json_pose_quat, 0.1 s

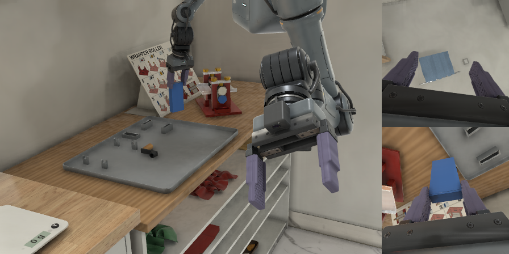R 237 -552 1021, 15 -24 -96, 86 52 0, 55. L 161 703 1209, 19 82 -54, -77 47 44, 94. Base. Camera 331 1212 1499, -8 -93 -35, -99 10 -4
{"right": {"position": [0.237, -0.552, 1.021], "rotation": [0.125, 0.487, 0.862, -0.068], "gripper": 0.055}, "left": {"position": [0.161, 0.703, 1.209], "rotation": [0.282, -0.338, 0.809, 0.389], "gripper": 0.094}, "base": [0.000, 0.000, 0.000]}

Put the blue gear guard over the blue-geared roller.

{"right": {"position": [0.182, -0.560, 1.019], "rotation": [0.121, 0.535, 0.833, -0.075], "gripper": 0.045}, "left": {"position": [0.161, 0.703, 1.208], "rotation": [0.281, -0.338, 0.809, 0.389]}}
